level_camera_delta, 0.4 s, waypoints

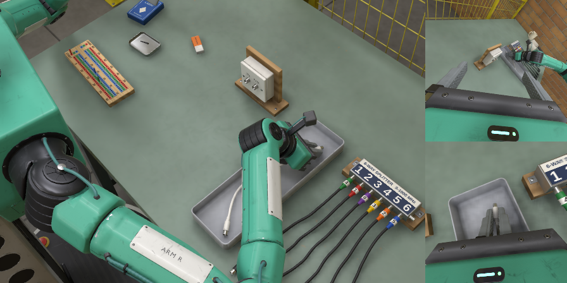R 137 1087 723, 60 73 33, 48 0 -88, 11. L -199 854 1039, 83 39 -39, -23 -40 -89, 110. Camera 1950, -8 82 57, 100 9 0

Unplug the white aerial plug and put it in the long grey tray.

R500500500500500500519 L500500500500500500500
